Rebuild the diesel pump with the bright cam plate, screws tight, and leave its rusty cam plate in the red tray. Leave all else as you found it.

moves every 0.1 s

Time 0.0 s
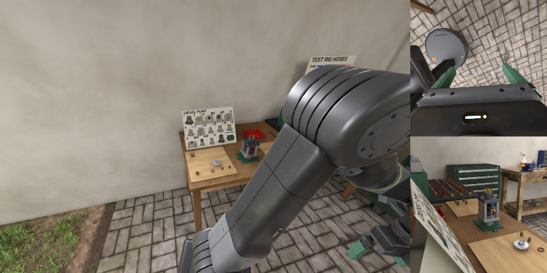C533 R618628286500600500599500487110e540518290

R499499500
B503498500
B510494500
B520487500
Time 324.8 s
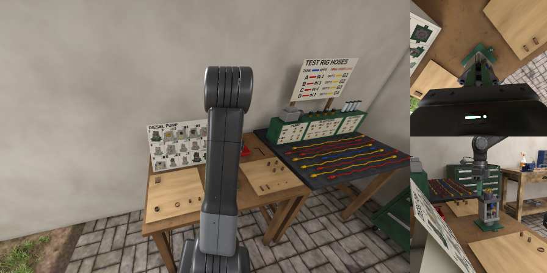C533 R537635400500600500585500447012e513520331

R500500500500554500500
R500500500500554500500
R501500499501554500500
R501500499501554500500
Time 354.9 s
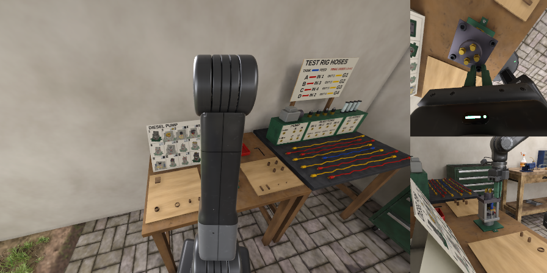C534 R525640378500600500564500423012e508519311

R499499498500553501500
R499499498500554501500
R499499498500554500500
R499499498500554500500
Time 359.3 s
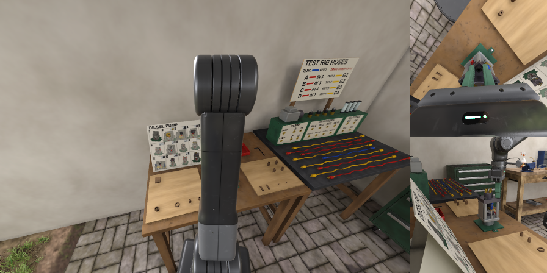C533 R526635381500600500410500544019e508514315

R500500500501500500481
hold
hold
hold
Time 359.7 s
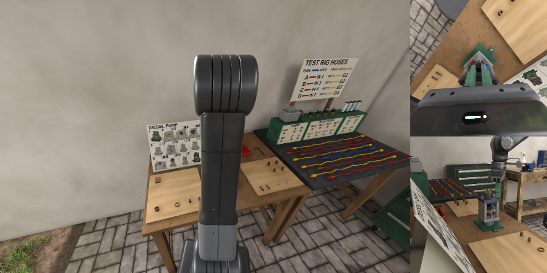C533 R526635381500600500410499544012e508514315

R500499499500504500500
R500500499500523500500
R500500499500544500500
R500500499499552500500
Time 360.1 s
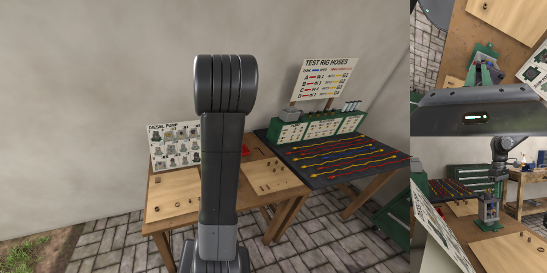C533 R526635381500600501439499579012e508514315

R500500499499553500500
R500500499500554500500
R500500499500554500500
R500500499500554500500
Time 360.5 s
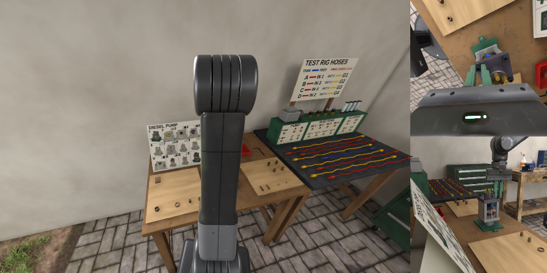C533 R526635381500600500517500599012e508514315

R500500498500554500500
R500500498500554500500
R500500498500554500500
R500500498499554500500
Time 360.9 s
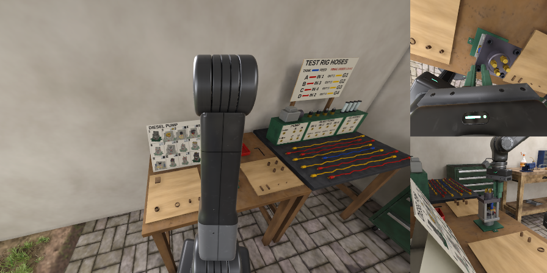C533 R526635381500600501584499554012e508514314

R500500498499553501500
R500500498500553501500
R500500498500554500500
R500500498500554500500
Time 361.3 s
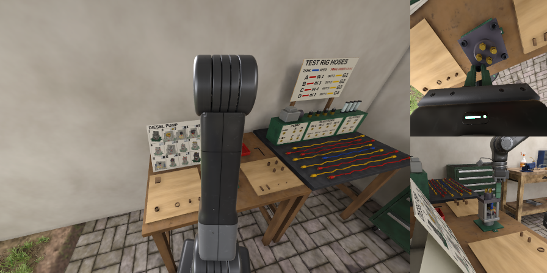C533 R526635381500600500599500485012e508514315

R500500498500554500500
R500500498499554500500
R500499498500554501500
R500499498500554501500
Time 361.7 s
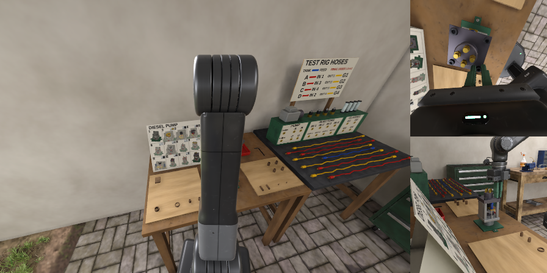C533 R526635381500600501546500411012e508514314

R500500498500554500500
R499500498500554500500
R499500498500553500500
R499500498500553501500
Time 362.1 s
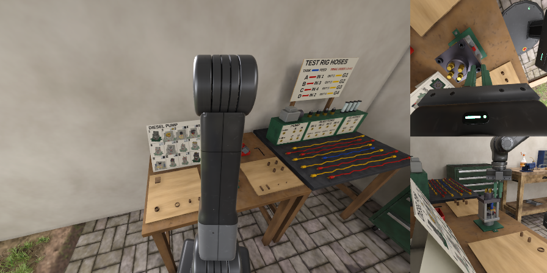C534 R525641378500600500467500406012e508519312

R499500499500554501500
R500500499500554500500
R500500499500550500514
R500500499500531500508
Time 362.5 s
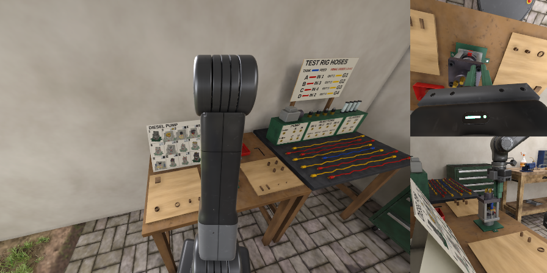C533 R526635381500600500411500455012e508514315

hold
R500499499500501500500
hold
hold
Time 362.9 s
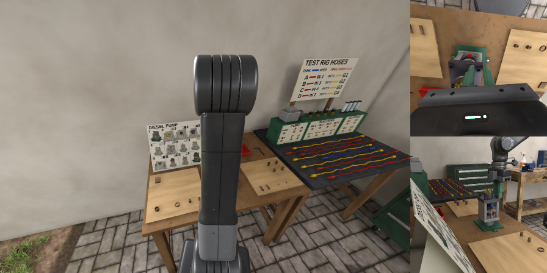C533 R526635381500600500409500459020e508514315

R500500499500496500500
R500500499500477500500
R500500500500457500500
R500500500500448500500
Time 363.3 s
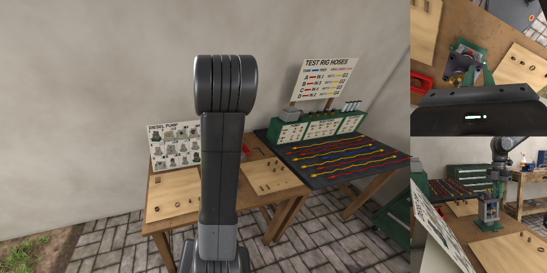C533 R526635381500600500429500430020e508514315

R500499499500446500500
R500499499500446500500
R500500499500446500500
R500500500500446500500
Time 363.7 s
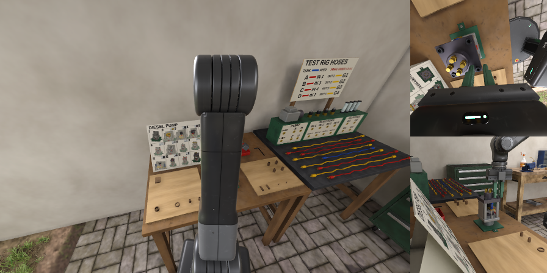C533 R526635381500600500514500401020e508514315

R500500499500447500500
R500499499500447500500
R500499499500446500500
R500500500500446500500
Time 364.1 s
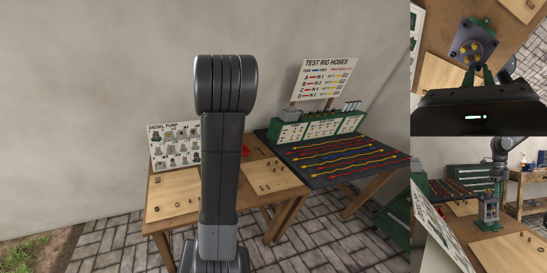C533 R526635381500600500582500443020e508514315

R500500500500446500500
R500499499500446500500
R500499499500446500500
R500500499500446500500
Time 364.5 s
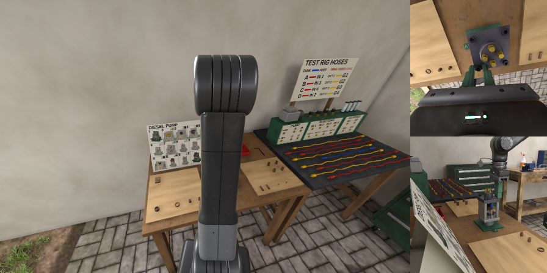C533 R526635381499600500597501523020e508514315

R500500500500447500500
R500500499501447500500
R500500499501446500500
R500499499500446499500
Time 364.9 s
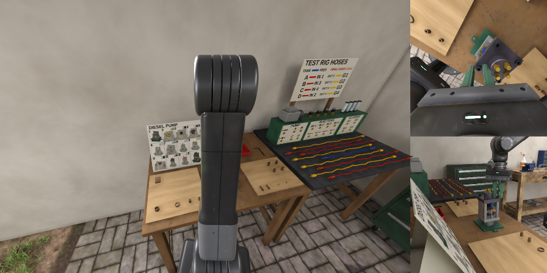C533 R526635381500600500549500587020e509514315

R500499500500446499500
R499500500500446500500
R500500499500446500500
R500499499500447500500
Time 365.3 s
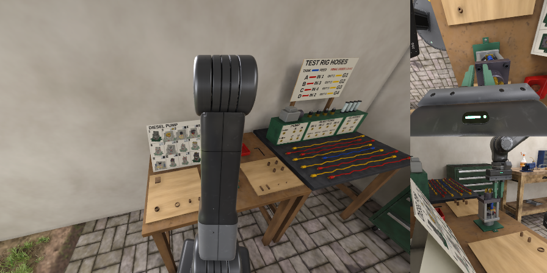C533 R526635381500600500468500595020e508514315

R500499499500447500500
R500500499500446500500
R500500499500450500500
R500500500500469500500
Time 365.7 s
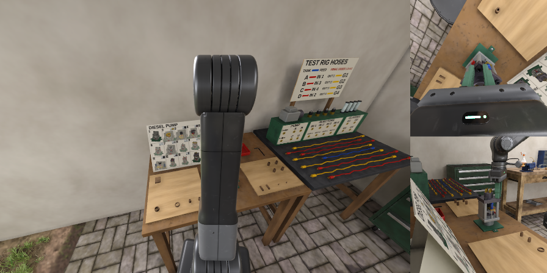C533 R526635381500600500415500552020e508514315

hold
hold
R500499499
hold
hold
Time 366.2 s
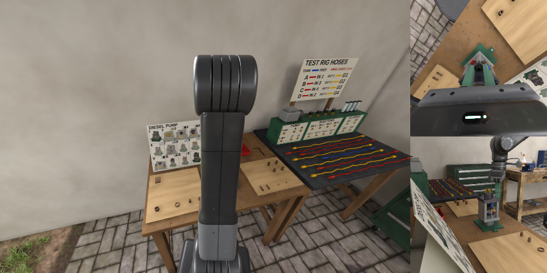C533 R526635381500600500410500544020e508514315

R500500499501500500481
hold
hold
hold
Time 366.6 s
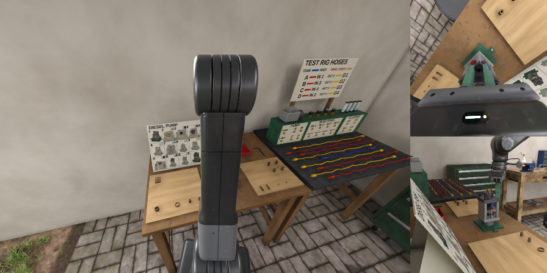C533 R526635381500600501410500544015e508514315

hold
hold
R500499499499512500500
R500499499499534500500
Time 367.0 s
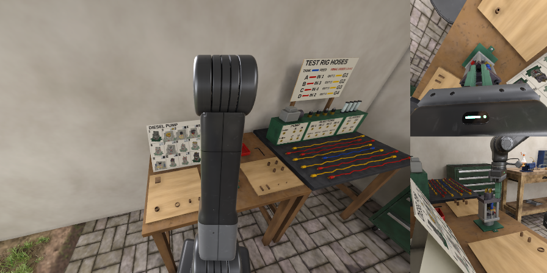C533 R526635381500600500418500557012e508514315

R500499499500549500500
R500499499500553500500
R501499499500554500500
R501499499500554500500
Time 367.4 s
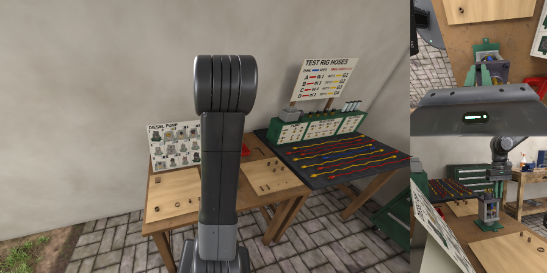C533 R526635381500600500476500597012e508514315

R501499499500554500500
R501499499500554500500
R501499498500553500500
R501499498500553500500
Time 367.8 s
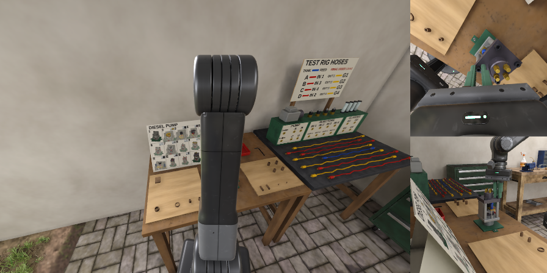C533 R526635381500600500555500584012e509514315

R501499498500554500500
R500499498499554500500
R500499498499554500500
R500499498500554500500
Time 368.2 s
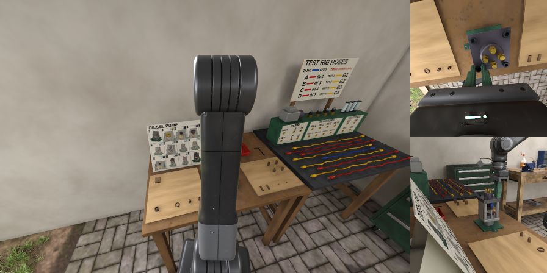C533 R526635381500600500600500505012e508514315

R500499498500554500500
R500499498500554500500
R500499498500554500500
R500499498500553501500
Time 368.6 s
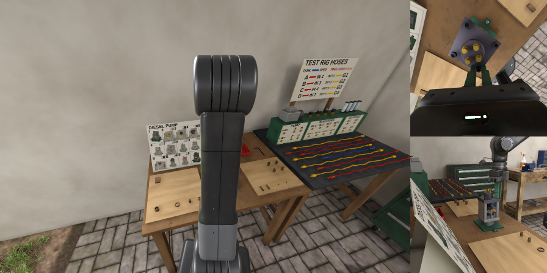C534 R525641378500600500578500438012e508519312

R499499498500553501500
R499499498500554500500
R499499498500554500500
R499499498500554501500
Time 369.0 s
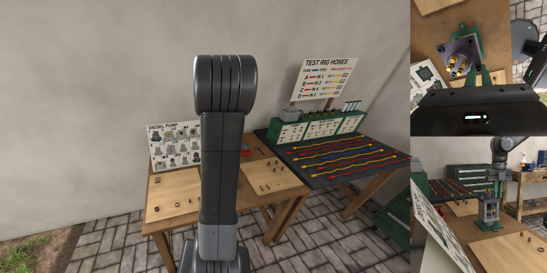C534 R525641378500600500497500400012e508519312

R499499498500554501500
R499499499500554500500
R499499499500554500500
R499499499500554501500
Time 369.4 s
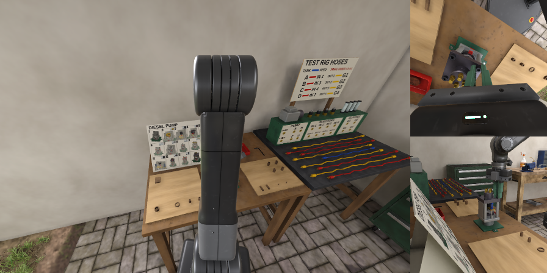C534 R525641378500600500424500435012e508520312

R499499499500541501515
R499499499500519500508
hold
hold
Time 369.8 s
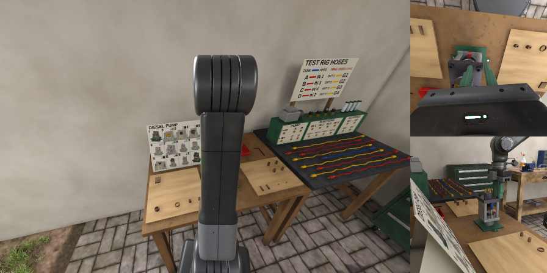C533 R526635381500600500409500459027e508514315

hold
hold
hold
hold
R500500499500488500500
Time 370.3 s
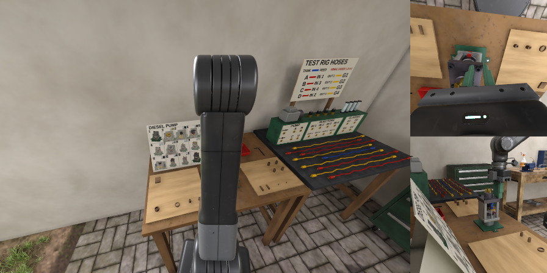C533 R526635381500600500410500456020e508514315

R500500499500466500500
R500500500500451500500
R500500500500447500500
R500499499500446500500
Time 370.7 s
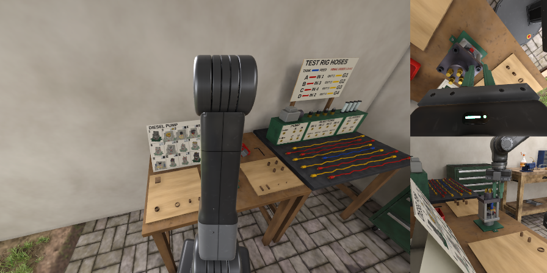C533 R526635381500600500463500407020e508514315

R500499499500446500500
R500500499500446500500
R500500500500446500500
R500499499500446500500
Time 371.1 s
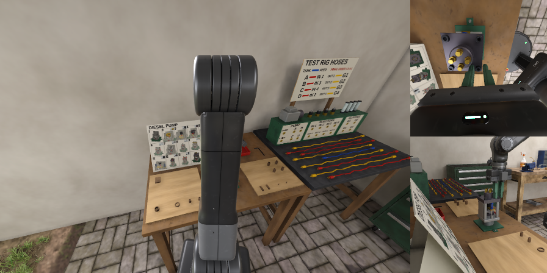C533 R526635381500600500544500410020e508514315

R500499499500446500500
R500500499500446500500
R500500500500447500500
R500500499500447500500
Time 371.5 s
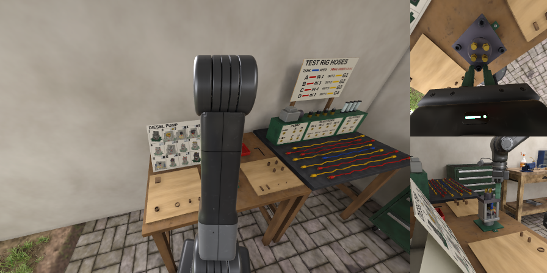C533 R526635381500600500596500471020e508514315

R500499499500446500500
R500499499500446500500
R500500500500446500500
R500500500500446500500
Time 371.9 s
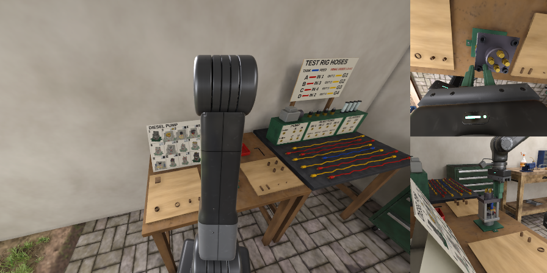C533 R526635381500600500586500552020e508514315

R500499499500446500500
R500499499500447500500
R500500499501447500500
R500500500501446500500
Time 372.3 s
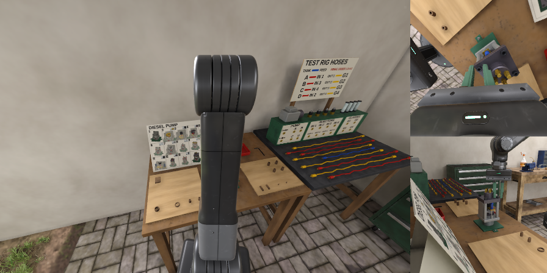C533 R526635381499600500520500598020e508514315

R500499499500446499500
R500500499500446499500
R500500499500446500500
R500500500500446500500
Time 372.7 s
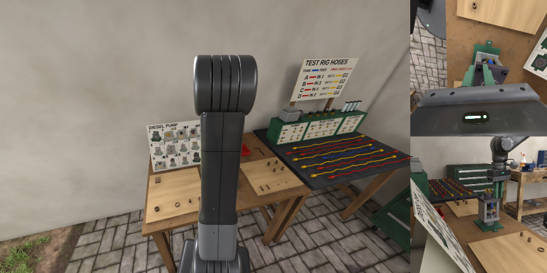C533 R526635381500600500441500581020e508514315

R500499500500447500500
R500499499500459500500
R500499499500480500500
hold
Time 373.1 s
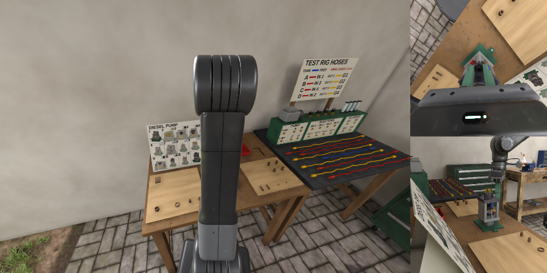C533 R526635381500600500410500544020e508514315

hold
R500500499500501500480
hold
hold
